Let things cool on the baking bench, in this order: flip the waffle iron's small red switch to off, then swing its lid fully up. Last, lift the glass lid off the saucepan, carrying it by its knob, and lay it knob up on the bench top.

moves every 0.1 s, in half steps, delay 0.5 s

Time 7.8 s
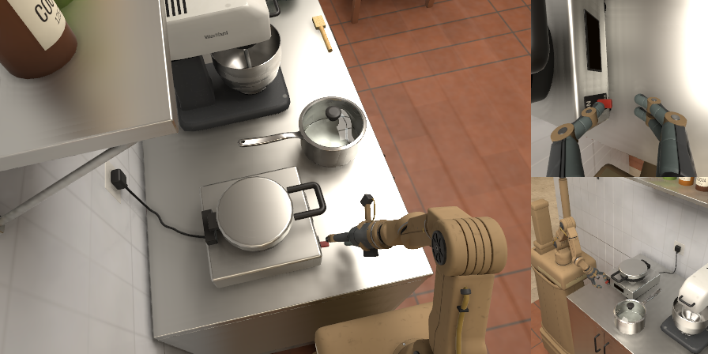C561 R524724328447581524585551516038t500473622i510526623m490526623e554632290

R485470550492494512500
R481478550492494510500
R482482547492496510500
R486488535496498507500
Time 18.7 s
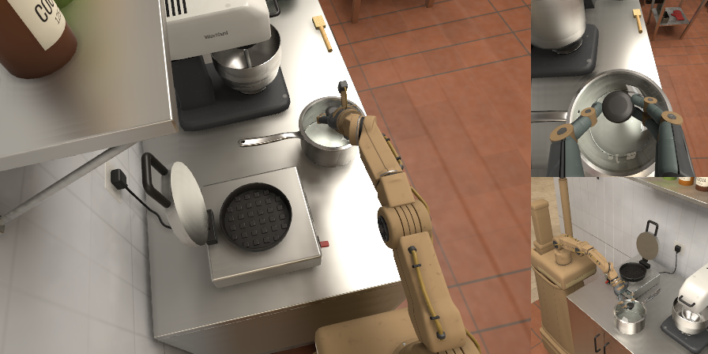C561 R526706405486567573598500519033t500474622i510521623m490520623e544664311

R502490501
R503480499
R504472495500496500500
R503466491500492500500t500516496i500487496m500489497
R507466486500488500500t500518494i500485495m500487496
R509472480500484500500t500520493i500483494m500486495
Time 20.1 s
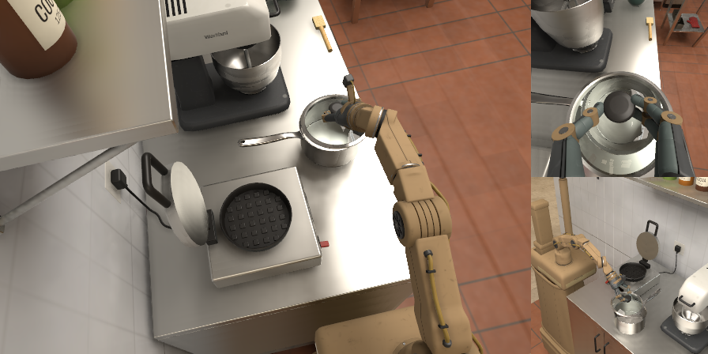C561 R527696399474567570594499535031t500475622i510521623m490520623e549651307

R512498458498480499500
R512498453500478500500
R514498446500480500500
R517500438498480499500
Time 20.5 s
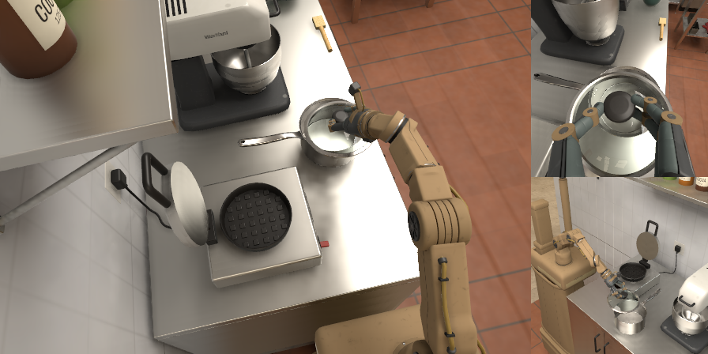C561 R529695392465566566588500547031t500475622i510521623m490520623e552644303

R518502428498478499500
R518504422497478501500
R518512422497480501500
R519524426498482499500
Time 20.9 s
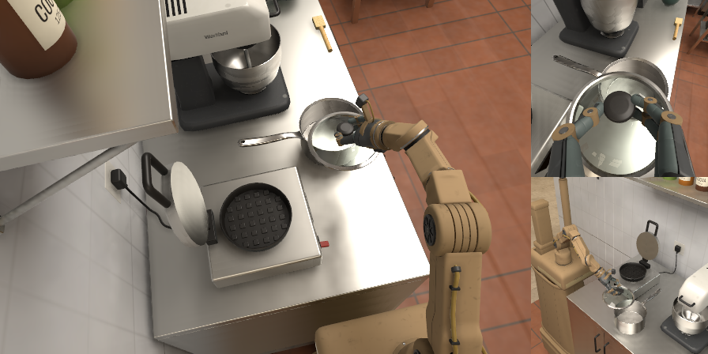C561 R531694381455566560579499561031t500475622i510521623m490520623e556637296

R515546444498482499500
R509564461498484499500
R505576479498488499500
R504580489498490499500
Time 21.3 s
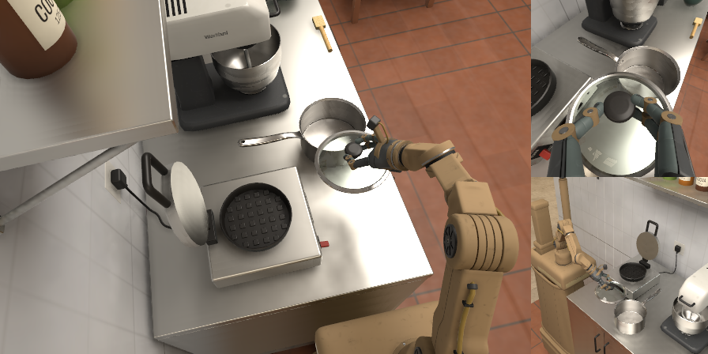C561 R534695367447566553570499571031t500475622i510521623m490520623e559632290

R504572495498492499500
R503560497
R503540499500498500500
R503522499
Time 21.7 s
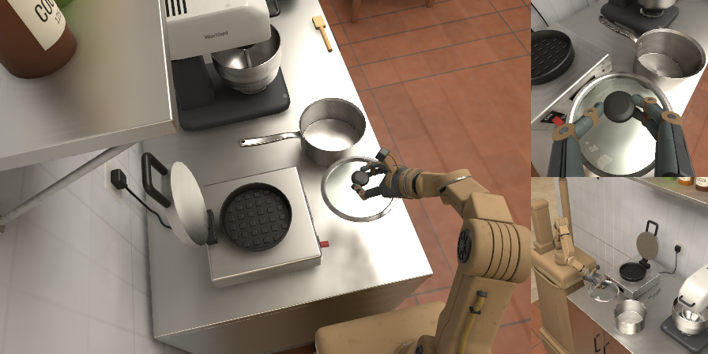C561 R537707353441566546560499580031t500475622i510521623m490520623e563633291

R503510499
hold
hold
hold
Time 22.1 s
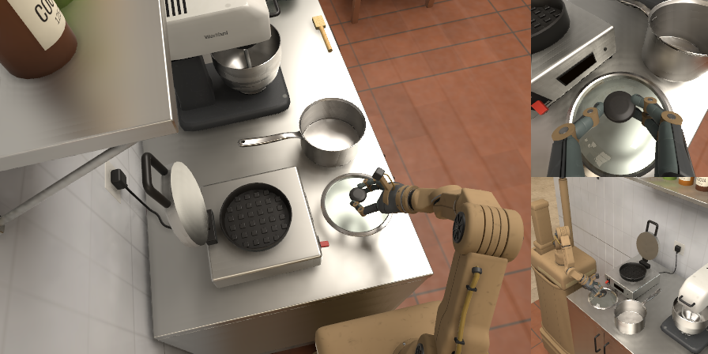C561 R537722352438567542556500583031t500475622i510521623m490520623e565641299

hold
R502500501
R502504501
R502508501
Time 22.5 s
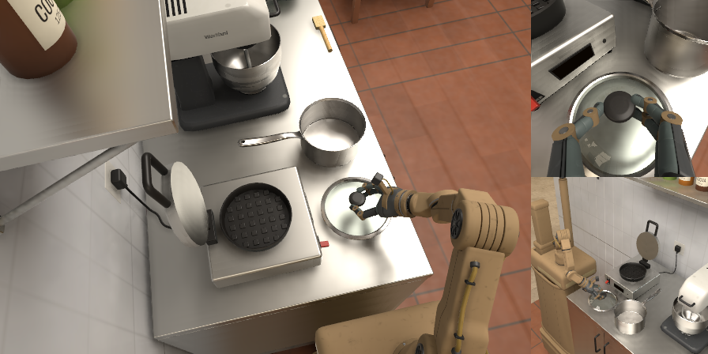C561 R538724352438567542556500583031t500475622i510521623m490520623e566642300

R502510501
R502510501t500520493i500482493
R503510499
R503510499
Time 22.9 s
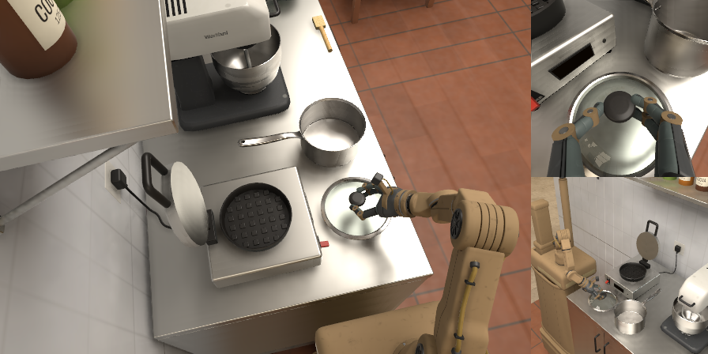C561 R538724352438567542556500583031t500475622i510521623m490520623e566642300

R502510501
R502498501
hold
hold
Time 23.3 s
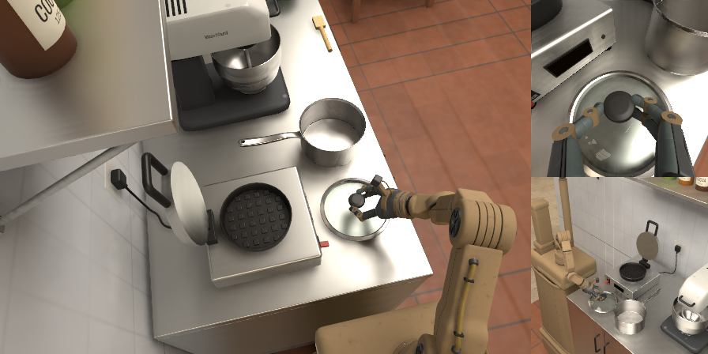C561 R538727352438567542556500583031t500475622i510521623m490519623e566643301

hold
hold
hold
R500502500t500514496i500487496m500491497
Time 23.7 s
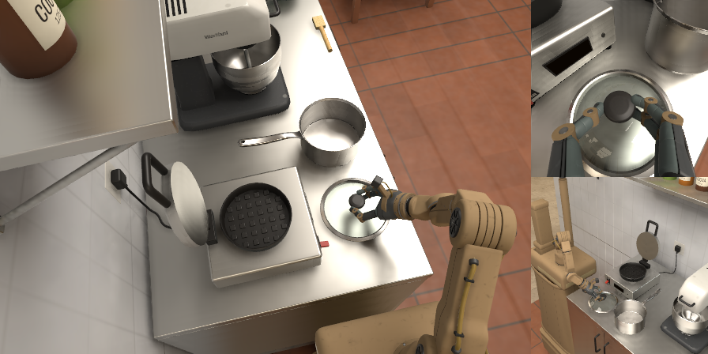C561 R538727352438567542556500583030t500475622i510521623m490519623e566644301

Rt500504499i500496499m500497499
Rt500499500i500501500m500501500
Rt500498500i500501500m500501500
Rt500498500i500501500m500502500
Rt500498500i500502500m500502500
Rt500494500i500507500m500509500
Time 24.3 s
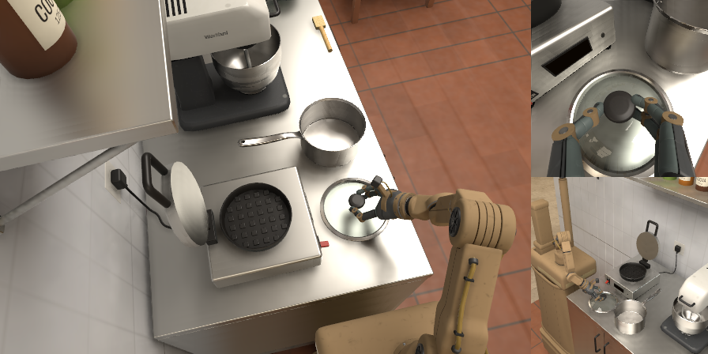C561 R538727352438566542556500583032t500474622i510522623m490520623e566644301

R502500501t500489500i500514500m500517499
R505494498t500484500i500519500m500521499
R510484495t500485500i500516500m500517500
R518468491t500491500
R524452487i500504500
R529436483
R530424481
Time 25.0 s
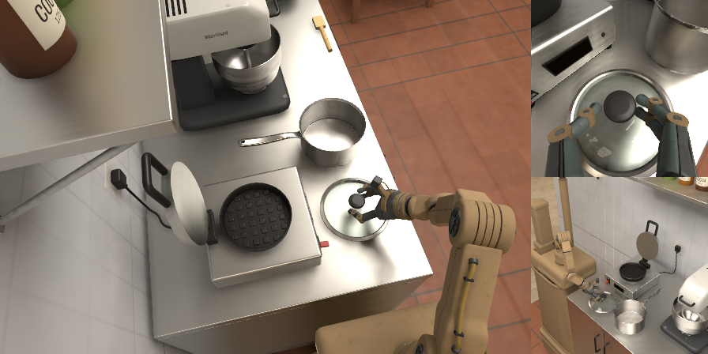C561 R538727352438567542556500583052t500466622i510532623m490531623e566644301

R530420481
R529426483
R523444489
R515464493
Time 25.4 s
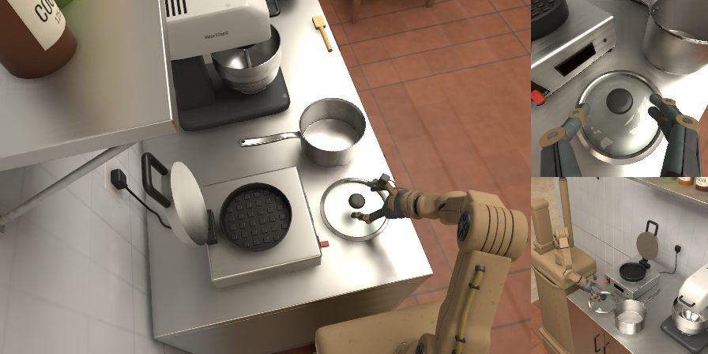C561 R542718349439567542556499583076t500454622i510545623m490544623e568636294

R507482498
hold
hold
hold
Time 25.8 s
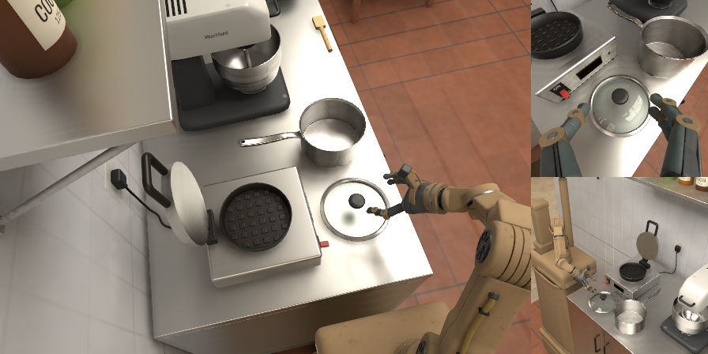C561 R548702345439567542556499583076t500454622i510545623m490545623e567629283

hold
hold
hold
R499502502
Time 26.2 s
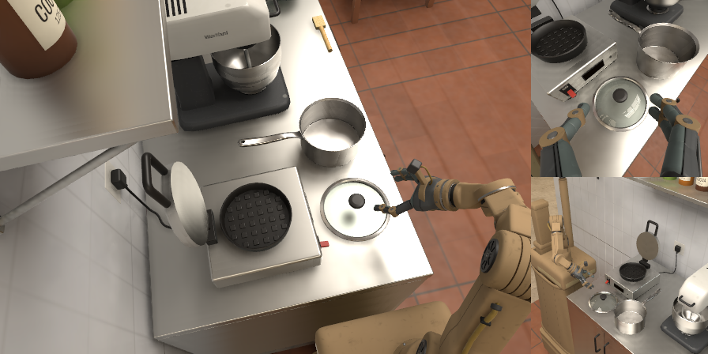C561 R549698344438567542556500583076t500454622i510545623m490545623e567628282

hold
hold
hold
hold
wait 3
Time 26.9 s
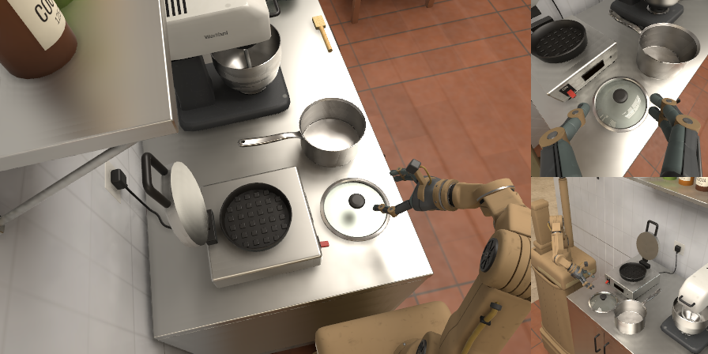C561 R549699344438567542556500583076t500454622i510545623m490545623e567628282

hold
hold
hold
hold
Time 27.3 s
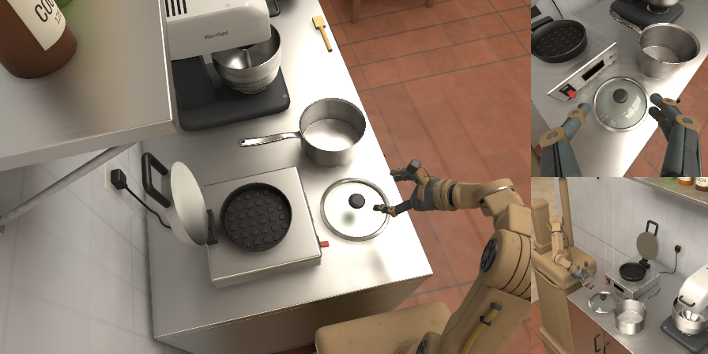C561 R549699344438567542556500583076t500454622i510545623m490545623e567628282

hold
hold
hold
hold
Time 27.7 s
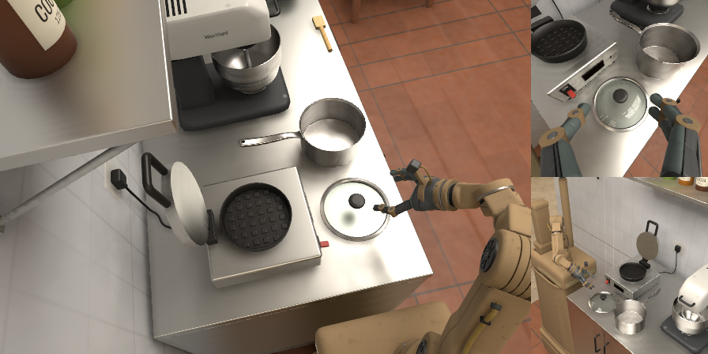C561 R549699344438567542556500583076t500454622i510545623m490545623e567628282

done
